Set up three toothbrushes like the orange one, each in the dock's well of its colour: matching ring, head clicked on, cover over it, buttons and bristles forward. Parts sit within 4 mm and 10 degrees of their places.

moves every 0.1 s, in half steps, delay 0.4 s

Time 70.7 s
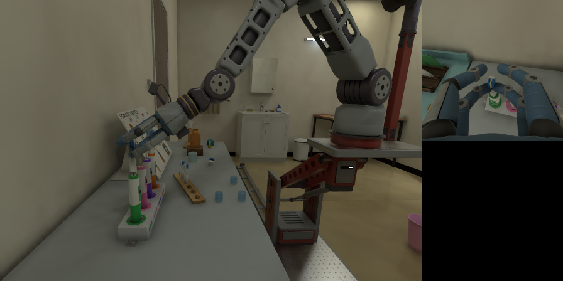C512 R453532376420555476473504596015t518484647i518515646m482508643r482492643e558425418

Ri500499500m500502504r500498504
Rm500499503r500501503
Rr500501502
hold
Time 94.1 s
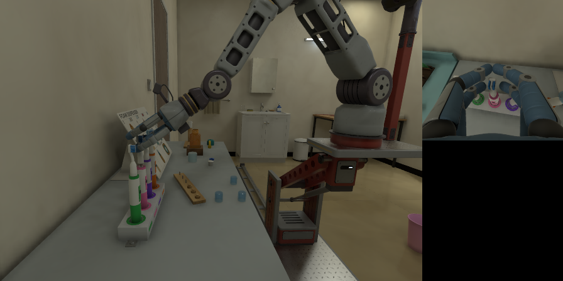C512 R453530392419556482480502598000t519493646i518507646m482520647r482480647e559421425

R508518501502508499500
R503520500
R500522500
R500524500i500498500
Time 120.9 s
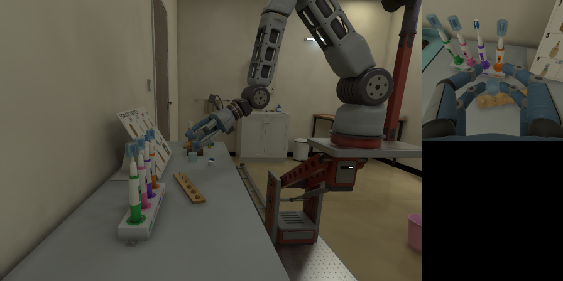C512 R483535425419555480476499597031t519476647i518523646m482518645r482481645e566411442

R451468463500514500500
R465480477500508500500
R481492490500504500500
R493496495
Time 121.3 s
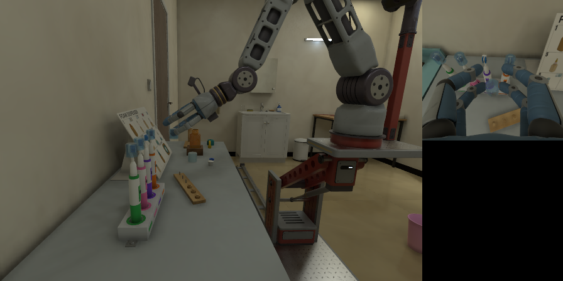C512 R468523414416554491489500599031t519476647i518523646m482518645r482481645e569410433

hold
R500500500
hold
hold
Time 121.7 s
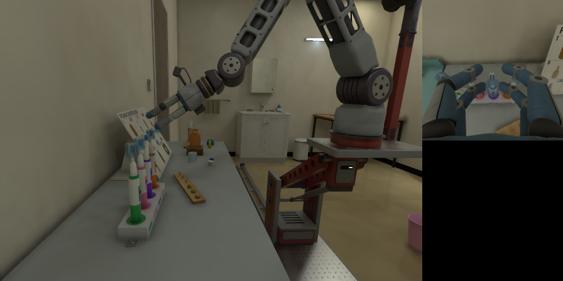C512 R461519410416555496495500600031t519476647i518523646m482518645r482481645e569411431

R484500500
R470498499
R460498499
R460498499
R467504498
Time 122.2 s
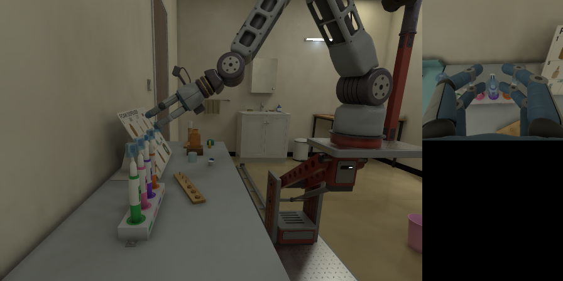C512 R460519409416555496495500600031t519476647i518523646m482518645r482481645e568411431

R480506498
R493510498
R497510500
R500516500
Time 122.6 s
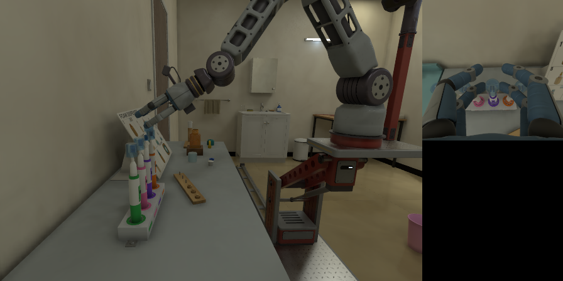C512 R453519409416555496495500600031t519476647i518523646m482518645r482481645e565414431

R500520500
R500524500
R497524500
R497524500
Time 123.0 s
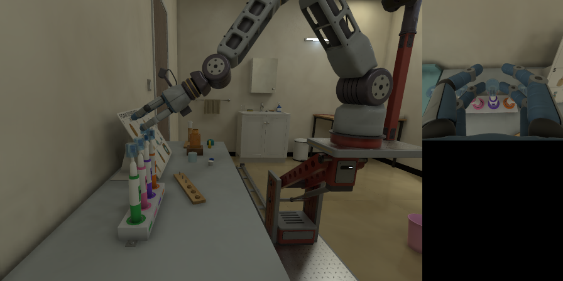C512 R452522409416555496495500600031t519476647i518523646m482518645r482481645e563416431

R500520500
R500510500
R500506500
hold
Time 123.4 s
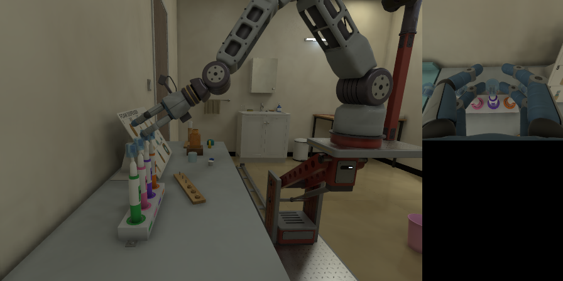C512 R451527409416555496495500600031t519476647i518523646m482518645r482481645e560418430

hold
hold
Rm500511500r500490500
Rm500510499r500489499
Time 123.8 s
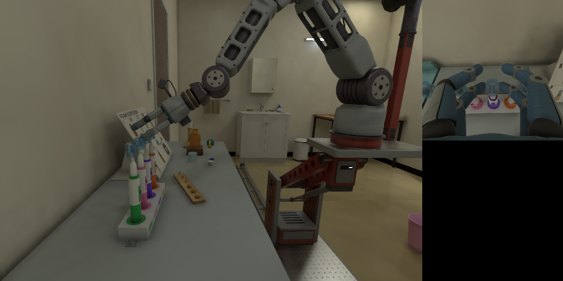C512 R451528409416555496495500600031t519476647i518523646m482518645r482481645e559419430

Rm500510499
Rm500506500r500494500
Rm500501502r500500502
Rm500499502r500503502
Rm500498502
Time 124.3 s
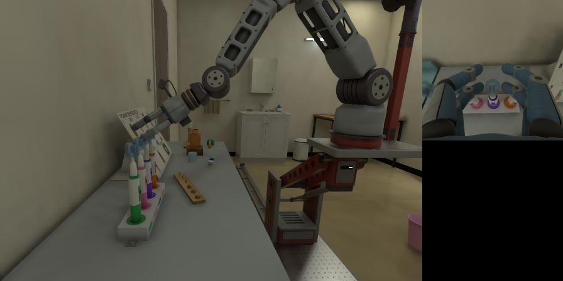C512 R451528409416555496495500600031t519476647i518523646m482526644r482472645e559419430

Rm500498501
hold
hold
R511490501t500495500i500505500m500502500r500498500
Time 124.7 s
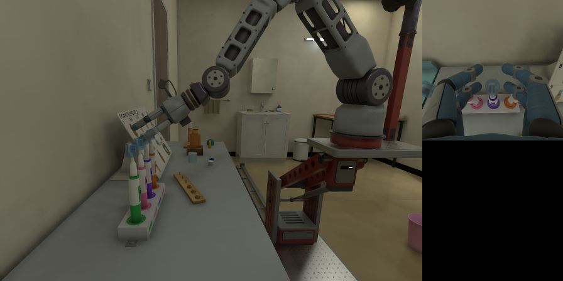C512 R451528409416555496495500600031t519476647i518523646m482527646r482473646e559419430

R524478501t500493500i500507500m500504500r500496500
R541466502
R557460502
R572454505
R580452506
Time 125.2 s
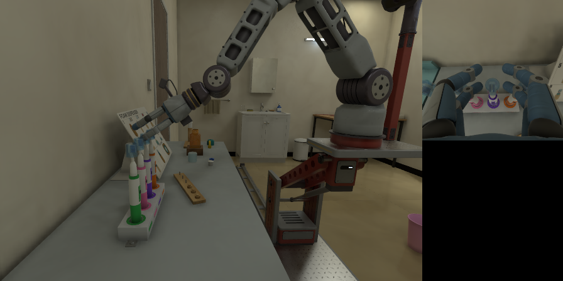C512 R454526409416554496495500600039t519472647i518527646m482528647r482472646e561417430

R578456506
R568462503
R549472503
R533480502
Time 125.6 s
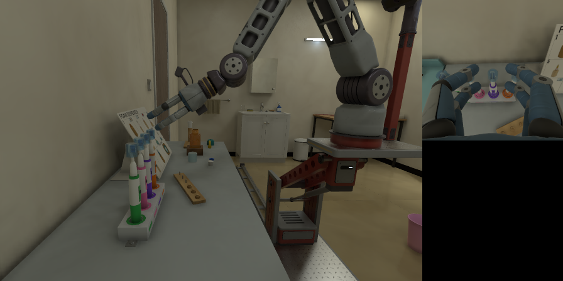C512 R467517410416554496495500600045t519470647i518530646m482530647r482470647e573407432

R516490500
R507496499
hold
R500500500
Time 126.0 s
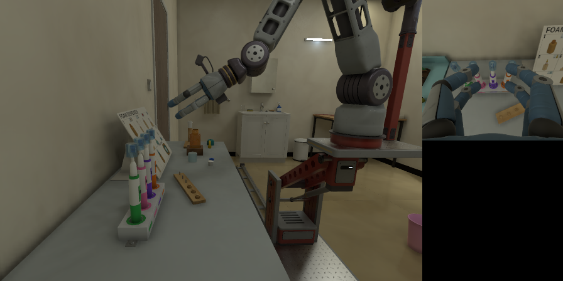C512 R478511411416554496495500600045t519470647i518530646m482530647r482470647e583401434

hold
hold
hold
hold
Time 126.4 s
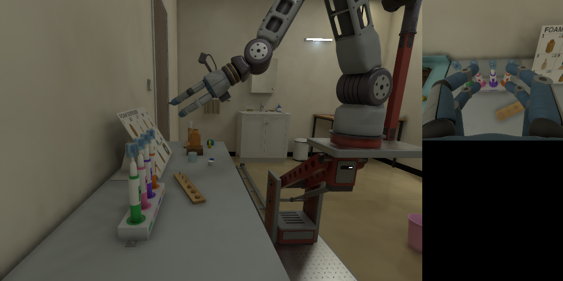C512 R479510410416555496495500600045t519470647i518530646m482530647r482470647e584400434

hold
hold
hold
hold
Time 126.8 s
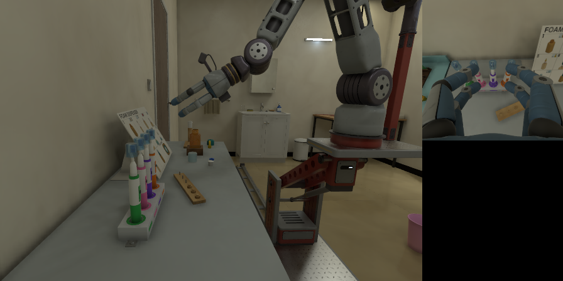C512 R479510411416555496495500600045t519470647i518530646m482530647r482470647e584400434

hold
hold
hold
hold
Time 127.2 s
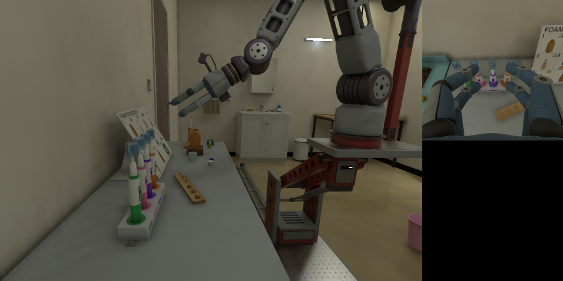C512 R479510411416555496495500600045t519470647i518530646m482530647r482470647e584400434

done
